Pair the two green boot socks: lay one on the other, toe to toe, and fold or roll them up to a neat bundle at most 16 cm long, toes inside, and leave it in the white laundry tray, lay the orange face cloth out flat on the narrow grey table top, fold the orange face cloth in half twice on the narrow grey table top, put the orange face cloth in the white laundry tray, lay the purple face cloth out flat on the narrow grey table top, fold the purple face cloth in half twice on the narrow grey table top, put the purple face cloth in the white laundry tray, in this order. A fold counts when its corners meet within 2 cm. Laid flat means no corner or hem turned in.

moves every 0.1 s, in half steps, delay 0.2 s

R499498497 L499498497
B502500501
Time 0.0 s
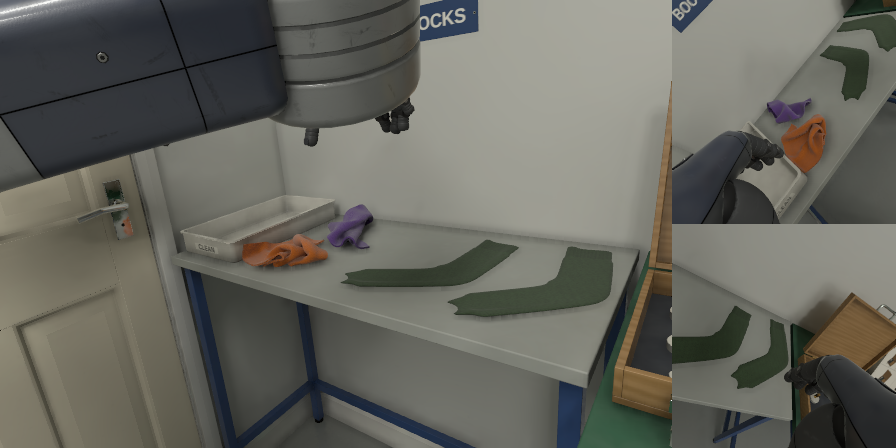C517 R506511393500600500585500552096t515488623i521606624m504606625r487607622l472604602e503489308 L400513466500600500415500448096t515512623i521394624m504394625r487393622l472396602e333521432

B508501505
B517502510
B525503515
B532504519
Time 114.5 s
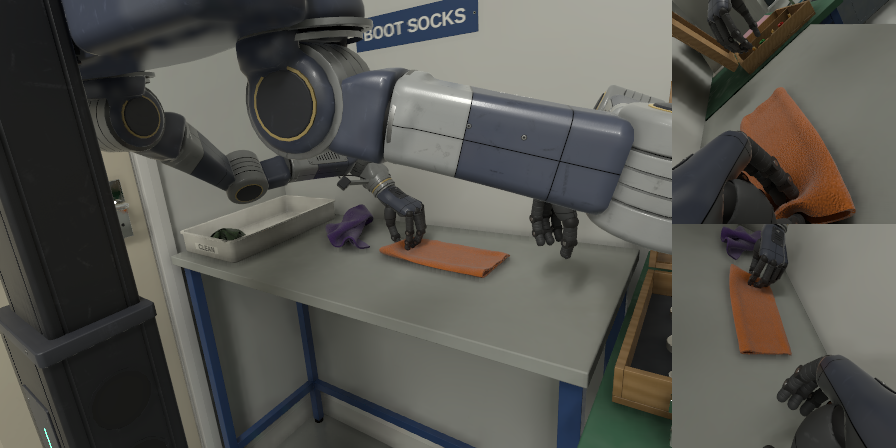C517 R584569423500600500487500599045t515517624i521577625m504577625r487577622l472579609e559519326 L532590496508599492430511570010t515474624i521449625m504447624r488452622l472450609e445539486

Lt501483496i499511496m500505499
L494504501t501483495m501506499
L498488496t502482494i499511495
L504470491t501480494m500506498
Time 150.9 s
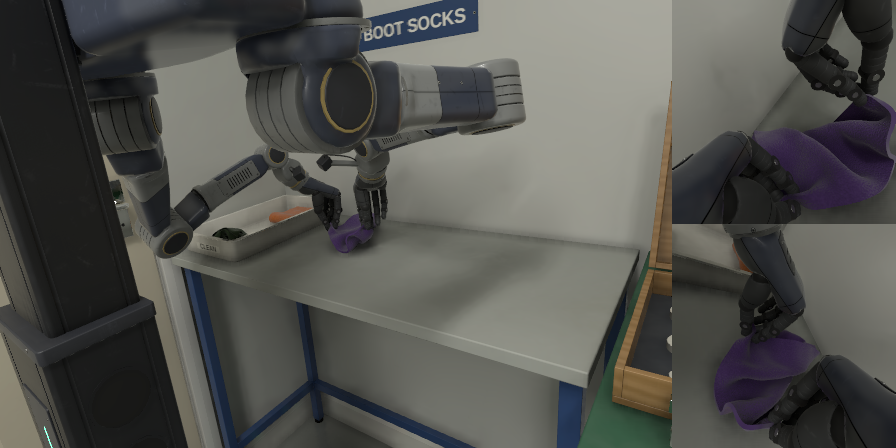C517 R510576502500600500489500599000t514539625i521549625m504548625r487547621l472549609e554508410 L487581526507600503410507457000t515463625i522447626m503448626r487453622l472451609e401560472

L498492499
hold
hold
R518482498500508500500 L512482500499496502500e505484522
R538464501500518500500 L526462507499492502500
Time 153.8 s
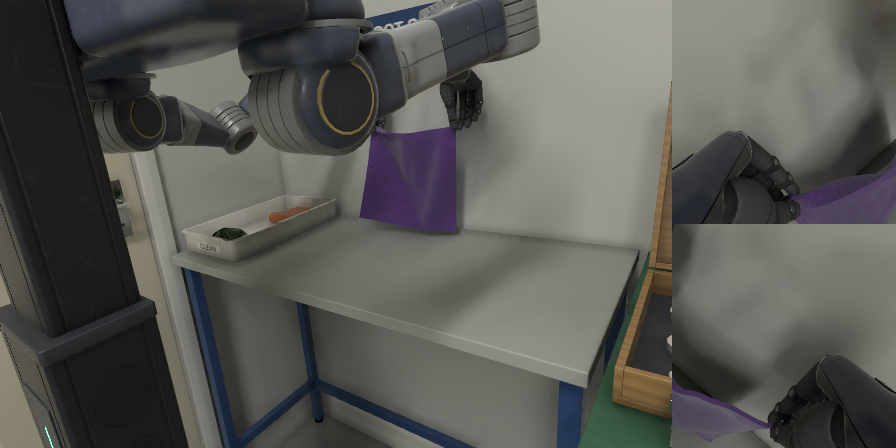C517 R565525506500600500551500586000t514540624i521548625m504546625r487547621l472549609e556483405 L523525541500600500427500432000t515463625i522447626m503448627r487453622l472451609e439513499

hold
hold
hold
hold
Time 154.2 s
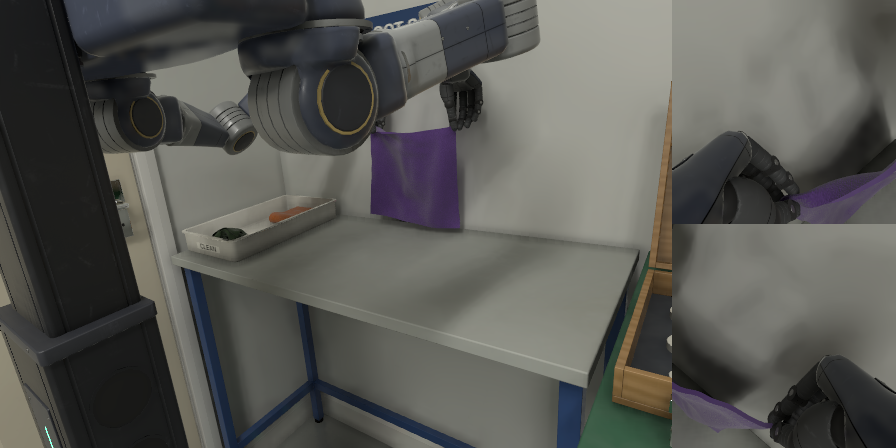C517 R565525506500600500551500586000t514540624i521548625m504546625r487547621l472549609e556483405 L522525541500600500427500432000t515463625i522447626m503448627r487453622l472451609e439513499

hold
hold
hold
hold
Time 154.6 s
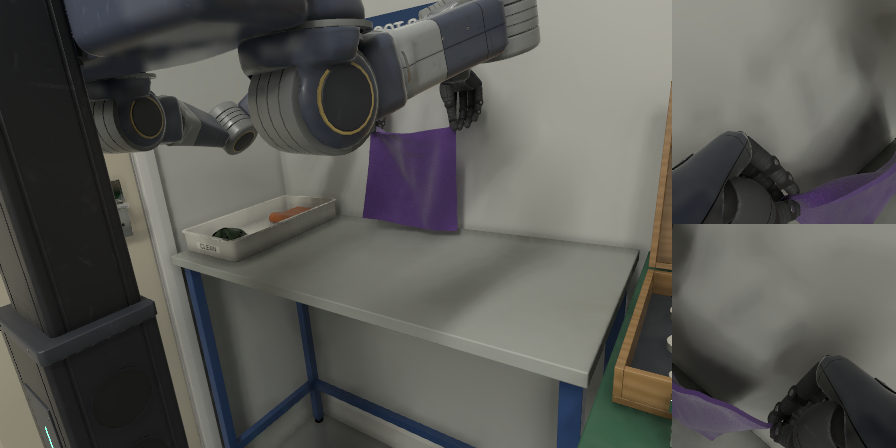C517 R565525506500600500551500586000t514540624i521548625m504546625r487547621l472549609e556483405 L522525541500600500427500432000t515463625i522447626m503448627r487453622l472451609e439513499

hold
hold
hold
hold
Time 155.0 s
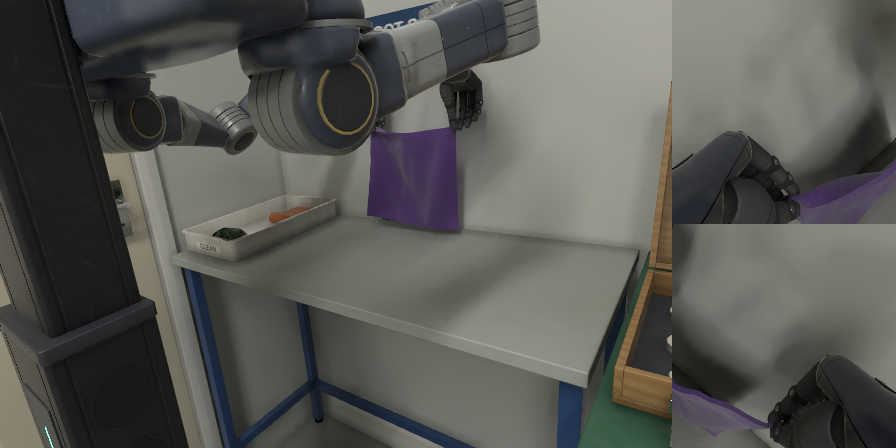C517 R565525506500600500551500586000t514540624i521548625m504546625r487547621l472549609e556483405 L522525541500600500427500432000t515463625i522447626m503448627r487453622l472451609e439513499

hold
hold
hold
hold
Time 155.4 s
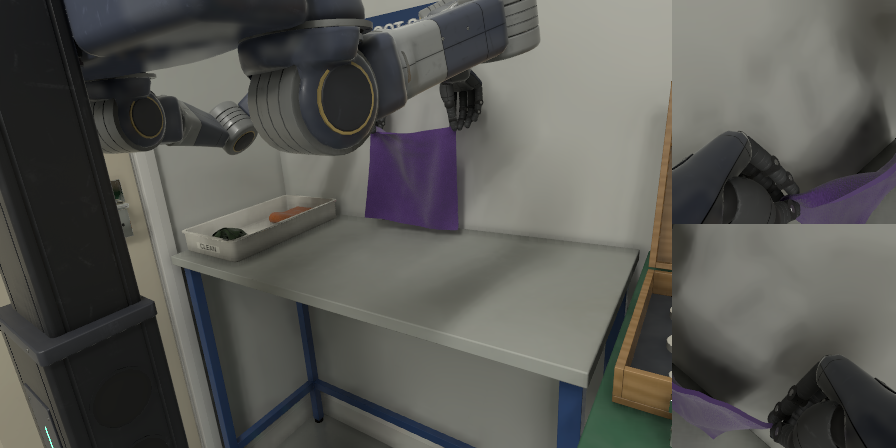C517 R565525506500600500551500586000t514540624i521548625m504546625r487547621l472549609e556483405 L522525541500600500427500432000t515463625i522447626m503448627r487453622l472451609e439513499

hold
hold
hold
hold
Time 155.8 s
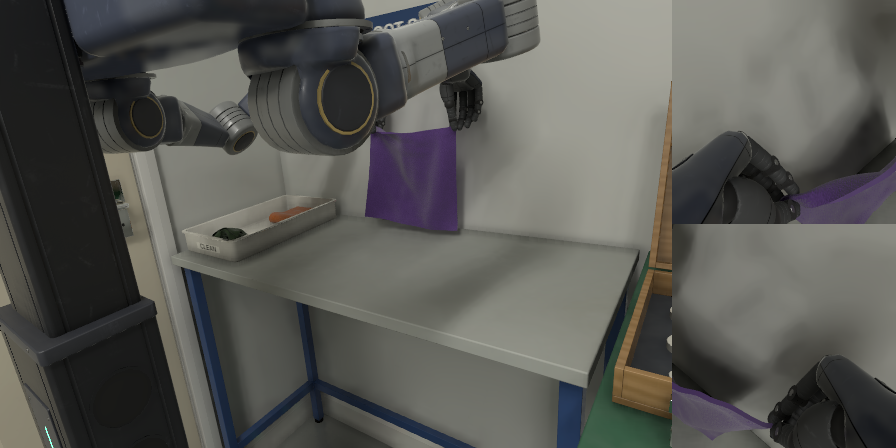C517 R565525506500600500551500586000t514540624i521548625m504546625r487547621l472549609e556483405 L522525541500600500427500432000t515463625i522447626m503448627r487453622l472451609e439513499

hold
hold
hold
hold
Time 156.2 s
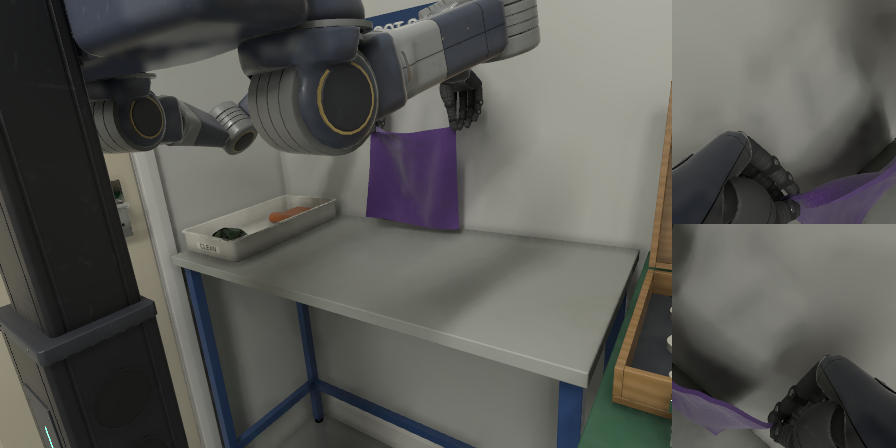C517 R565525506500600500551500586000t514540624i521548625m504546625r487547621l472549609e556483405 L522525541500600500427500432000t515463625i522447626m503448627r487453622l472451609e439513499

hold
hold
hold
hold
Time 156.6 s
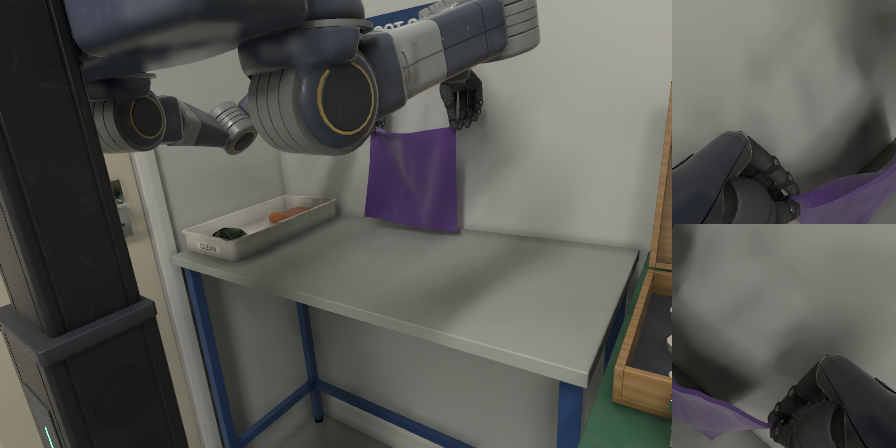C517 R565525506500600500551500586000t514540624i521548625m504546625r487547621l472549609e556483405 L522525541500600500427500432000t515463625i522447626m503448627r487453622l472451609e439513499

hold
hold
hold
R495514475 L491514477
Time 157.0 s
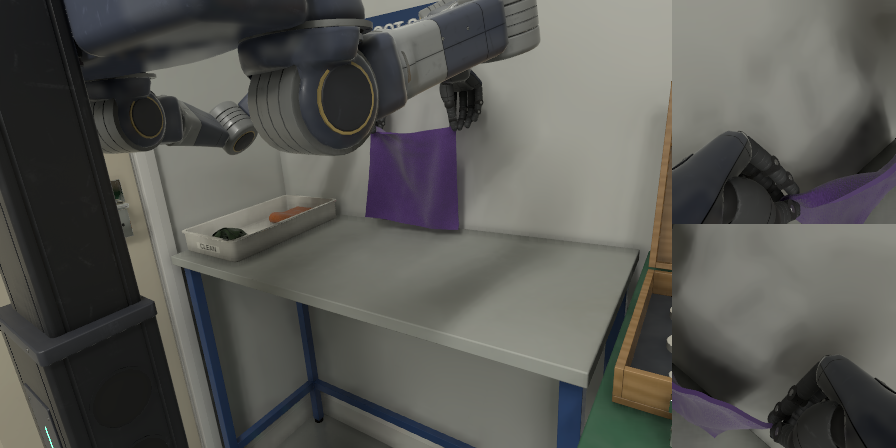C517 R565525506500600500551500586000t514540624i521548625m504546625r487547621l472549609e556483405 L522525541500600500427500432000t515463625i522447626m503448627r487453622l472451609e439513499

R490530453 L482532457
R484542437e533506445 L476542446
R478548431e532506440 L471546438
R468554432504500498500e528510446 L462554437501500498500
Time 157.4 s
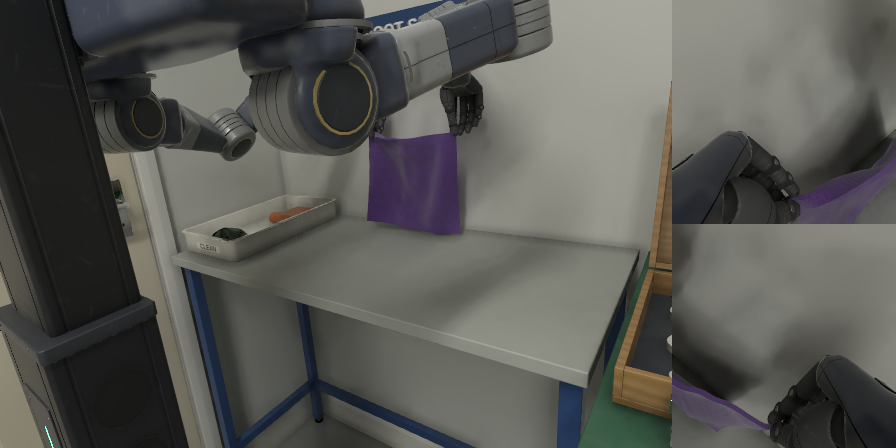C517 R564529502500600500551500586000t514540624i521548625m504546625r487547621l472549609e559484400 L521529537500600500427500432000t515463625i522447626m503448627r487453622l472451609e437517499

R458560437507500497500e523514450 L457560438505500496500
R453564441507500497500e518516457 L453566441506500494500
R454568442508500495500 L452568442504500493500
R453574443509500494500 L452572445507500493500
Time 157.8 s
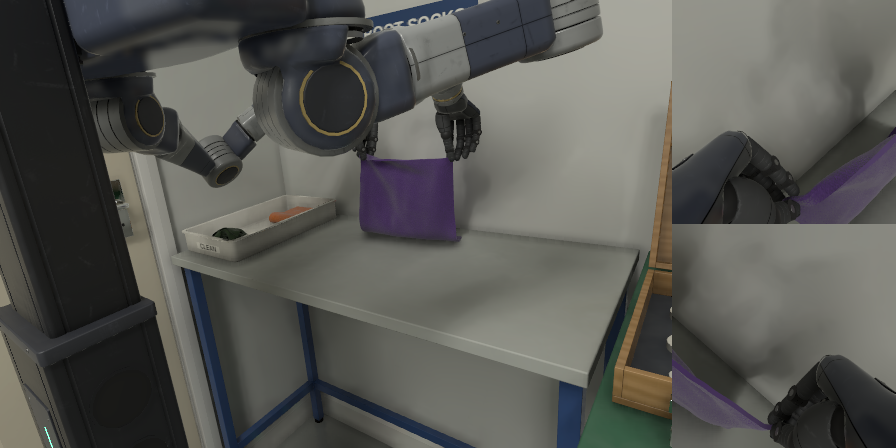C517 R557541487502600503551496586000t514540624i521548625m504546625r487547621l472549609e565485387 L513541523502600503427503432000t515462625i522447626m503448627r487453622l472451609e427532496

R453578443509500494500 L455578444507500493500e436578441
R454578442509500494500 L453580443507500493500e435578427
R456578443509500494500 L453578443508500491500e438580407
R455578444510500495500 L453578443508500491500
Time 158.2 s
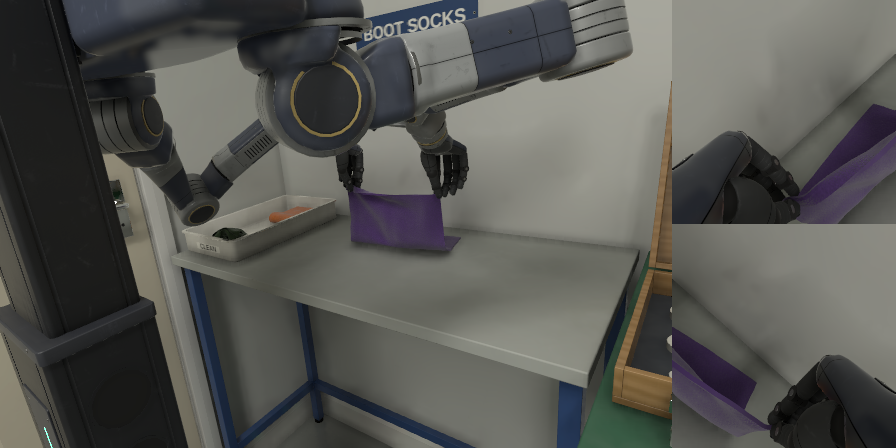C517 R547557475506599510551488585000t514540624i521548625m504546625r487547621l472549609e569492379 L503557511508599508428512432000t515462625i522447626m503448627r487453622l472451609e413550485

R455574444510500495500 L454576446507500493500
R463558454509500494500e497558491 L464558453506500494500m502508496e467552367
R472540465506500494500e496540495 L474538464506500494500e468524405
R475532469506500494500e494538494 L475532472506500494500e451500451
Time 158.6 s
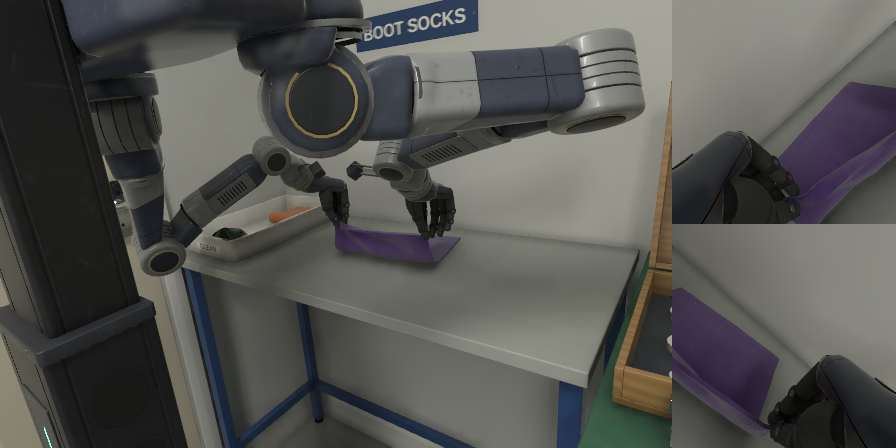C517 R538574463510598518550480584000t514540624i521548625m504546625r487547621l472549609e570507375 L493575499515598514429521433000t515462625i522447626m503448627r487453622l472451609e400568458

R473530468508500495500e494540491 L472530470506500494500e425478494
R470528466508500495500e492540490 L466530464504500493500e411460519
R469526463509500494500e491540492 L467530459504502493500e415454521
R469522463509500494500e491538492 L468526460504502493500e431456515
